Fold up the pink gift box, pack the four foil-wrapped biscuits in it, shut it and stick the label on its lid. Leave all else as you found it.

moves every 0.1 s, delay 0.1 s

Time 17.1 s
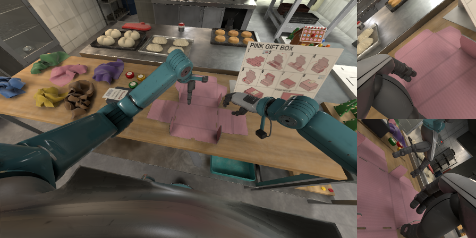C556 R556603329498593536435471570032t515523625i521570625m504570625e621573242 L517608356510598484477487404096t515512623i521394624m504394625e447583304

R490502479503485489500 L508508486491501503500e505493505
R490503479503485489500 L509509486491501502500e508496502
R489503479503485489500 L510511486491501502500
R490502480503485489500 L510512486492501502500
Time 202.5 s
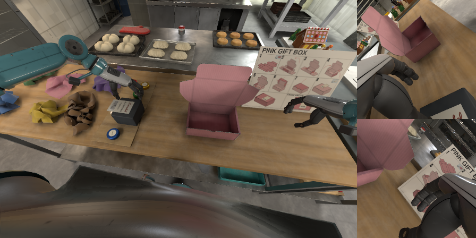C556 R608593311499600509486491599044t515517624i521576625m504576625e634540215 L446597344500600500400500495083t515502625i521404626m504404625e379545289

L496502521500496499500
L493504541500492497500
L492505550500490497500
L491505551501490497500
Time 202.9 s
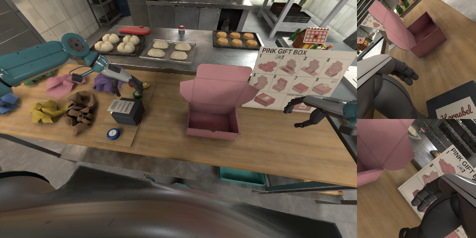C556 R608593311499600509486491599044t515517624i521576625m504576625e634540215 L445598352502600500401502489083t515502625i521404626m504404625e383546292

L491505550502490497500
L491509548501490497500
L493520542501491498500
L494533533501493498500
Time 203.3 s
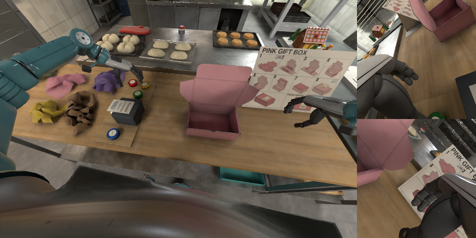C556 R608593311499600509486491599044t515517624i521576625m504576625e634540215 L441600373507600501403507475083t515502625i521404626m504404625e393550302

L496543519e525516512
L499545507
L500530501
L500512500
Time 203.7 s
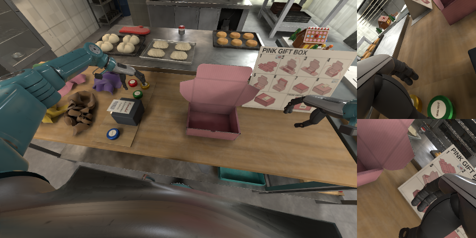C556 R608593311499600509486491599044t515517624i521576625m504576625e634540215 L440616382509600502405509469083t515502625i521404626m504404625e405557308

hold
hold
hold
L499508499t500496500i500504500m500505500
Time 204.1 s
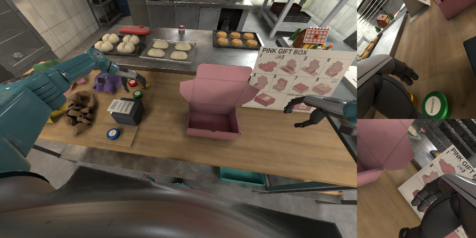C556 R608593311499600509486491599044t515517624i521576625m504576625e634540215 L440619382509600503405509469083t515502625i521404626m504404625e406558308

L499516497
L500520498i500504500m500505500
L500518499t500497500i500504500m500505500
L500514500t500497500i500504500m500505500
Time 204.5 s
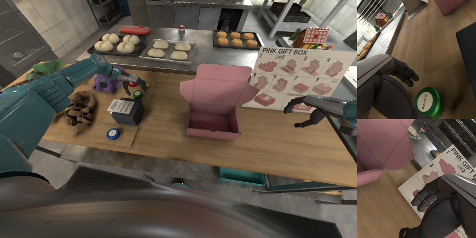C556 R608593311499600509486491599044t515517624i521576625m504576625e634540215 L440626381509600503405509469074t515498625i521408626m504410625e407561308

L500511500t500497500i500504500m500505500
L500507500t500497500i500504500m500505500
L500504500t500497500i500504500m500505500
L500502500t500497500i500504500m500505500
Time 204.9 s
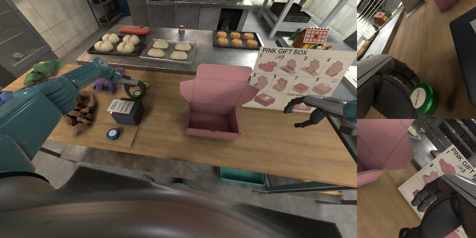C556 R608593311499600509486491599044t515517624i521576625m504576625e634540215 L439630381509600503405509469065t515495625i521414626m504416625e410563309

Lt500497500i500504500m500505500
Lt500497500i500504500m500505500
Lt500496500i500505500m500505500
Li500505500m500505500
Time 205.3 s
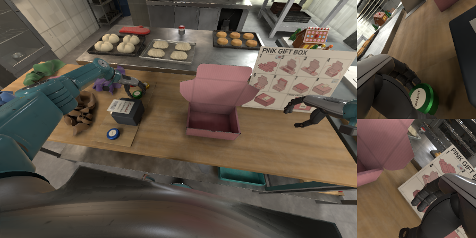C556 R608593311499600509486491599044t515517624i521576625m504576625e634540215 L439630381508600503405509469058t515493625i521419626m504422625e410563309

Lt500501500i500505500m499500500
Li500505500m500499500
L500496500i500506500
L500478500t500496500i500502500m500502500
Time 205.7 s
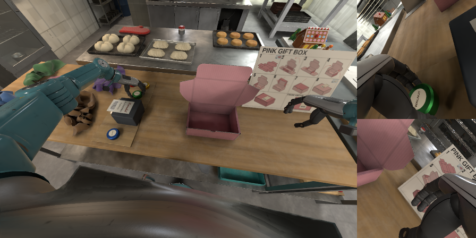C556 R608593311499600509486491599044t515517624i521576625m504576625e634540215 L440630381508600502405509469056t515493625i521424626m504422626e410563309

L500458500t500488500i500504499m500505499
L504449497t501482498i500507498m500506498e474474493
L510452492t501483498i500509498
L522465483t501482498i499511498m500507498
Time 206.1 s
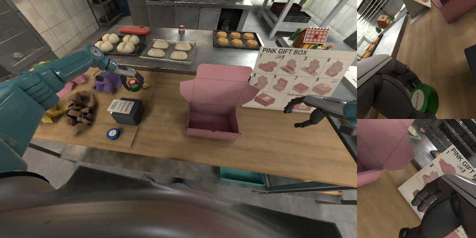C556 R608593311499600509486491599044t515517624i521576625m504576625e634540215 L441613380508600503405509469052t515491624i521425625m504424625e402556307

L533479474500501500500m500508499
L539491469
L541497468500502499500i500511498
L542500467e495496497
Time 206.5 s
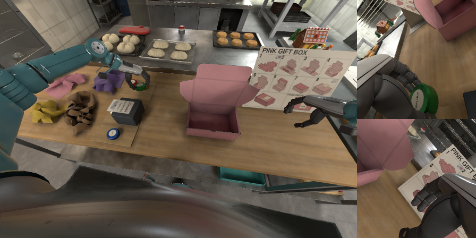C556 R608593311499600509486491599044t515517624i521576625m504576625e634540215 L454605369508600503405508470052t516491624i521425625m504424626e394551302

L542500467
L542499468500501500500
L541500468499502500500
L542500468
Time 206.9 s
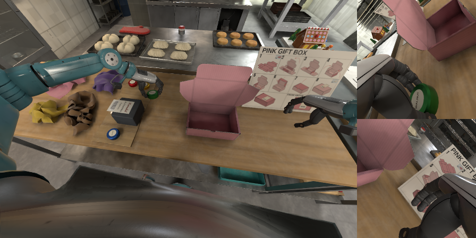C556 R608593311499600509486491599044t515517624i521576625m504576625e634540215 L472606355508600503404508472052t516491624i521425625m504424626e392550301

L543500469500502499500
L545500473
L547501478e525501517
L550502485500501500500
